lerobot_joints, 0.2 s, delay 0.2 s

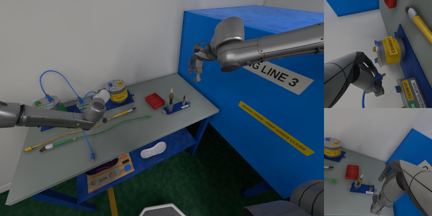R joints 107 78 -105 128 65 -52 87, 626 -219 330, 0 14 -99, 100 0 0, 27, tips 15 21 122, 17 81 123, 7 47 80, -11 43 71. L joints 75 56 -112 97 -14 -65 66, 769 306 145, 63 66 -41, -76 63 -15, 1, tips 18 -40 121, 19 -66 122, 7 -48 68, -11 -47 60. Torso joints 761. Base. Camera 136 -10 642, 69 -9 -71, -13 -99 0
{"right_j1.pos": 107.2, "right_j2.pos": 78.0, "right_j3.pos": -105.0, "right_j4.pos": 127.9, "right_j5.pos": 65.3, "right_j6.pos": -52.1, "right_j7.pos": 86.5, "right_grip.pos": 26, "right_thumb_x.pos": 14.8, "right_thumb_y.pos": 20.6, "right_thumb_z.pos": 122.1, "right_index_x.pos": 16.9, "right_index_y.pos": 81.0, "right_index_z.pos": 123.5, "right_middle_x.pos": 6.9, "right_middle_y.pos": 47.1, "right_middle_z.pos": 80.2, "right_ring_x.pos": -10.6, "right_ring_y.pos": 43.2, "right_ring_z.pos": 71.4, "left_j1.pos": 74.7, "left_j2.pos": 56.2, "left_j3.pos": -112.4, "left_j4.pos": 97.0, "left_j5.pos": -13.7, "left_j6.pos": -65.0, "left_j7.pos": 65.8, "left_grip.pos": 1, "left_thumb_x.pos": 18.1, "left_thumb_y.pos": -40.1, "left_thumb_z.pos": 121.0, "left_index_x.pos": 18.7, "left_index_y.pos": -66.4, "left_index_z.pos": 122.3, "left_middle_x.pos": 6.9, "left_middle_y.pos": -48.4, "left_middle_z.pos": 67.7, "left_ring_x.pos": -10.9, "left_ring_y.pos": -47.1, "left_ring_z.pos": 60.3, "t1.pos": 761.2, "forward.pos": 0.0, "left.pos": 0.0, "turn_left.pos": 0.0}

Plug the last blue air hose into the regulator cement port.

{"right_j1.pos": 107.3, "right_j2.pos": 78.0, "right_j3.pos": -105.0, "right_j4.pos": 127.9, "right_j5.pos": 65.4, "right_j6.pos": -52.2, "right_j7.pos": 86.5, "right_grip.pos": 26, "right_thumb_x.pos": 14.9, "right_thumb_y.pos": 21.2, "right_thumb_z.pos": 122.1, "right_index_x.pos": 17.0, "right_index_y.pos": 81.0, "right_index_z.pos": 123.5, "right_middle_x.pos": 6.9, "right_middle_y.pos": 47.2, "right_middle_z.pos": 80.3, "right_ring_x.pos": -10.6, "right_ring_y.pos": 43.2, "right_ring_z.pos": 71.5, "left_j1.pos": 73.6, "left_j2.pos": 56.6, "left_j3.pos": -116.5, "left_j4.pos": 79.3, "left_j5.pos": -31.3, "left_j6.pos": -51.1, "left_j7.pos": 70.0, "left_grip.pos": 0, "left_thumb_x.pos": 21.0, "left_thumb_y.pos": -73.6, "left_thumb_z.pos": 100.1, "left_index_x.pos": 26.6, "left_index_y.pos": -30.3, "left_index_z.pos": 96.7, "left_middle_x.pos": 6.9, "left_middle_y.pos": -47.7, "left_middle_z.pos": 68.3, "left_ring_x.pos": -10.9, "left_ring_y.pos": -46.5, "left_ring_z.pos": 60.4, "t1.pos": 761.1, "forward.pos": -0.1, "left.pos": 0.1, "turn_left.pos": 0.0}
